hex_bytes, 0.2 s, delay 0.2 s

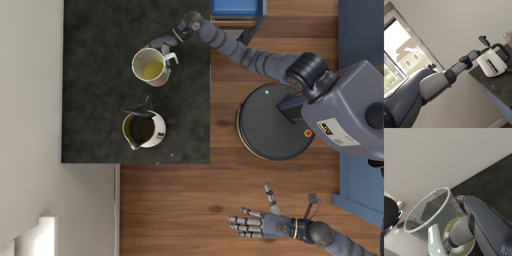R -149 1041 258, -25 30 -92, -96 7 28, 96, tips 12 -13 122, 22 109 120, 3 107 123, -16 102 120, -32 92 107. L 188 925 -257, -61 79 9, 78 62 -11, 46, tips 114 -52 58, 21 -74 125, 5 -153 102, -18 -145 97, -39 -126 81. Camera 1181, 0 100 2, 100 0 0

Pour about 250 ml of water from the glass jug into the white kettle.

7DEA1E7D77A37FA7B10C5800800800800800800800800800800800800800800800800800800800800800855800800800800800800800800800800800800800800800
